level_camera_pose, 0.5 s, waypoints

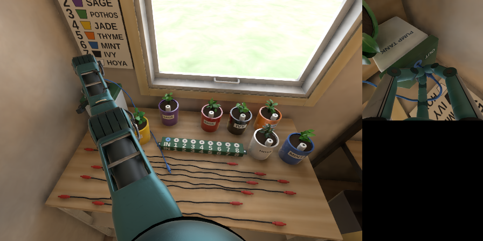R -371 496 599, -43 64 64, -34 -77 54, 2, tips 0 -4 144, 10 6 150, -10 6 150. Base. Head 6 48. Camera 713, 0 75 67, 100 0 0
R407624400457564564466423554002t500500500i500500500m500500500 B500500500 E500500

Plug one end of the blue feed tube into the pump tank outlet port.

R408628398455558567466419547024t500500499i466480469m535480467
